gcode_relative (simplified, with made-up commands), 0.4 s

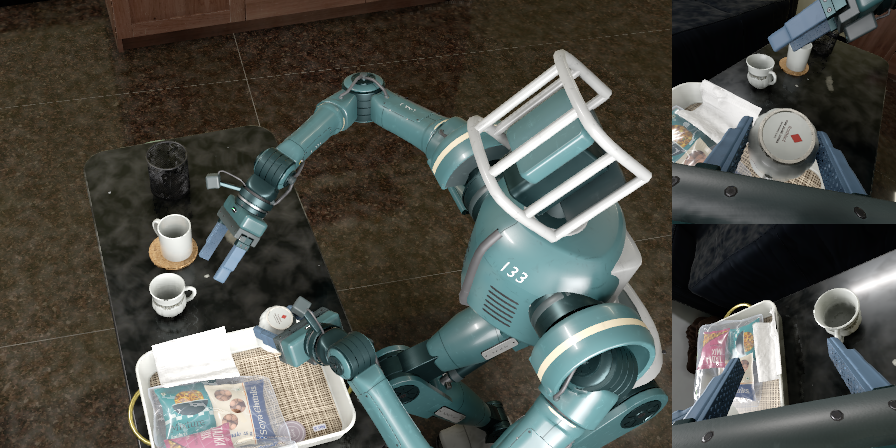R 536 -255 161, 65 35 -67, 9 -92 -39, 90. L 458 -106 146, 37 -79 -49, -91 -40 -5, 65. Camera 717 821 1483, -24 -62 -74, -95 31 5

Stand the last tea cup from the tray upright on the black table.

T1 G91 G1 X-24.3 Y31.4 Z29.0 A14.2 B5.6 C2.2 S89.9
T2 G91 G1 X-3.3 Y18.0 Z36.5 A-13.3 B-10.2 C-1.2 S55.1
